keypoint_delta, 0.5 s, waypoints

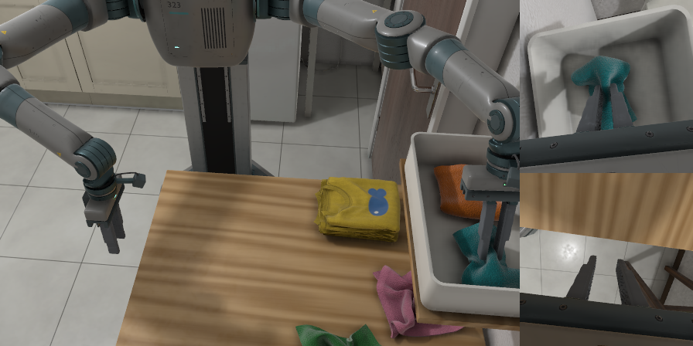R -354 1048 743, -1 99 -10, -9 -10 -99, 37. L 414 817 552, 2 94 -35, -99 6 10, 15. Base. Camera 1184, -1 74 68, 100 1 0

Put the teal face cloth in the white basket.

R500500500500500500500500500 L503511502504499499492500500 B500500500
